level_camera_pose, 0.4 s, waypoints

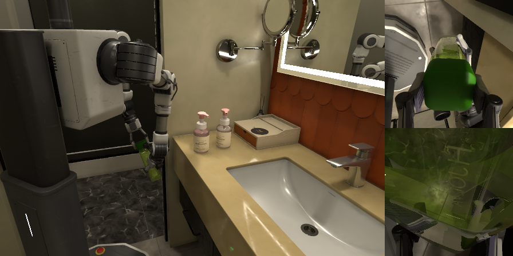R -215 690 1135, -30 81 50, 72 -16 68, 62. L -262 549 1153, 36 91 -18, 91 -31 27, 58. Camera 1327, 0 37 93, 100 -1 0
R446672534470581550572484568062 L434637538536591482591469527058

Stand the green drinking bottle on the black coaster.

R446672534470581550572485568053 L434638539536592482583477551048
